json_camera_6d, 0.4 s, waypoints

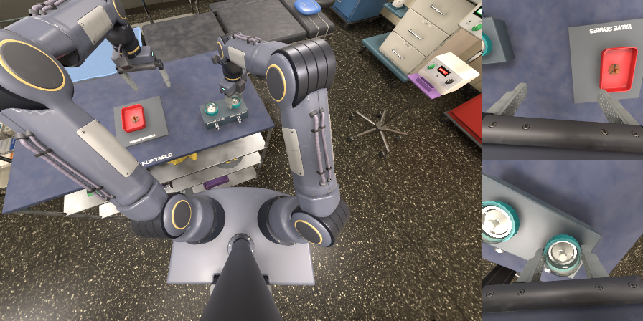R -30 -258 693, 0 39 92, 61 -73 31, 55. L -331 -280 592, 0 39 92, -99 15 -6, 110. Base. Camera 615, 0 -39 -92
{"right": {"position": [-0.030, -0.258, 0.693], "rotation": [-0.794, -0.562, 0.233, 0.608, -0.731, 0.310], "gripper": 0.055}, "left": {"position": [-0.331, -0.280, 0.592], "rotation": [0.160, 0.910, -0.382, -0.987, 0.147, -0.063], "gripper": 0.110}, "base": [0.000, 0.000, 0.000]}

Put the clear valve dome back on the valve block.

{"right": {"position": [-0.029, -0.257, 0.695], "rotation": [-0.571, -0.757, 0.317, 0.821, -0.526, 0.223], "gripper": 0.070}, "left": {"position": [-0.331, -0.279, 0.592], "rotation": [0.155, 0.911, -0.382, -0.988, 0.145, -0.056], "gripper": 0.110}, "base": [0.000, 0.000, 0.000]}
